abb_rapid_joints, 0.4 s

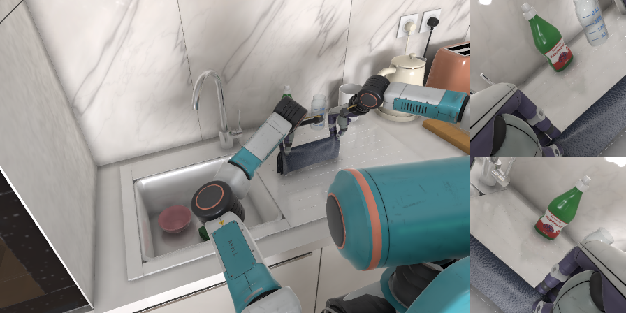R joints 118 49 -111 84 90 -54 32, 663 -246 1018, -2 6 -100, 99 11 -2, 0, tips 16 37 123, 24 53 121, 7 53 123, -8 29 66, -17 31 58. L joints 93 9 -71 72 54 -84 54, 662 -63 1017, -2 -5 -100, -100 10 2, 0, tips 16 -37 123, 24 -52 120, 7 -51 123, -8 -30 66, -17 -31 59. Torso joints 331. Camera -125 307 1653, 77 -20 -60, -31 -95 -9
T_ROB_R: MoveAbsJ [118.2,48.8,-110.9,84.1,90.0,-54.4,32.5], vmax, fine, tool0;
T_ROB_R: g_MoveTo 0.2;
T_ROB_R: Set_thumb [15.6,37.3,122.8];
T_ROB_R: Set_index [24.1,52.5,120.5];
T_ROB_R: Set_middle [7.0,52.5,123.3];
T_ROB_R: Set_ring [-7.7,29.3,66.1];
T_ROB_R: Set_little [-16.6,30.9,58.3];
T_ROB_L: MoveAbsJ [93.3,8.7,-71.2,71.9,53.6,-83.5,54.3], vmax, fine, tool0;
T_ROB_L: g_MoveTo 0.0;
T_ROB_L: Set_thumb [15.8,-37.3,122.6];
T_ROB_L: Set_index [23.9,-52.3,120.5];
T_ROB_L: Set_middle [6.7,-51.1,123.3];
T_ROB_L: Set_ring [-7.6,-29.6,65.9];
T_ROB_L: Set_little [-17.1,-31.1,58.6];
Set_torso [331.1];

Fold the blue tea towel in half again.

T_ROB_R: MoveAbsJ [116.5,44.2,-109.1,75.0,93.4,-55.0,27.0], vmax, fine, tool0;
T_ROB_R: g_MoveTo 0.0;
T_ROB_R: Set_thumb [16.3,47.1,119.6];
T_ROB_R: Set_index [22.8,48.9,119.5];
T_ROB_R: Set_middle [6.2,47.7,120.9];
T_ROB_R: Set_ring [-8.0,29.7,64.5];
T_ROB_R: Set_little [-15.9,30.9,59.1];
T_ROB_L: MoveAbsJ [95.5,5.3,-71.2,61.6,55.1,-80.2,48.7], vmax, fine, tool0;
T_ROB_L: Set_thumb [15.9,-46.7,119.6];
T_ROB_L: Set_index [22.8,-48.4,119.5];
T_ROB_L: Set_middle [5.9,-45.5,120.6];
T_ROB_L: Set_ring [-7.9,-29.9,64.6];
T_ROB_L: Set_little [-16.6,-31.2,59.4];
